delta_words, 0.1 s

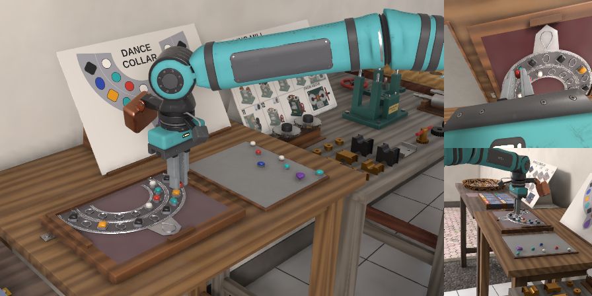R -82 550 1011, 1 100 1, -67 1 -74, 11. Camera 1450, 0 43 90, 100 -1 0

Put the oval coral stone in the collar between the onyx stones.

R left 36 down 13 near 41 tipnear 1 cw 4 close 11
